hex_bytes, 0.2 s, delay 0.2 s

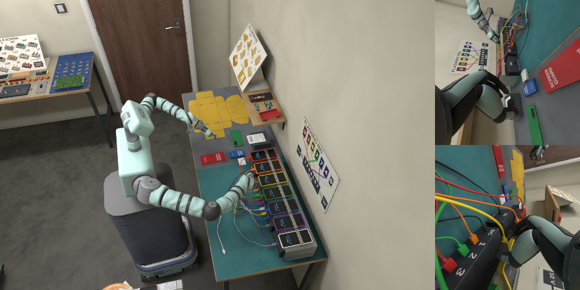R 170 1506 1050, 55 83 11, -19 0 98, 3, tips 16 28 90, 15 48 92, 6 38 52. L -75 1491 1406, 53 81 27, -64 17 75, 7, tips 15 -25 90, 15 -54 91, 6 -37 62. Base. Camera 1635, -3 75 67, 100 3 0

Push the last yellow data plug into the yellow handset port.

7E17F98128067F77F8FEE7F37FF7FE800800800800800800800800800800800800E79800800800800800800800800800800800800
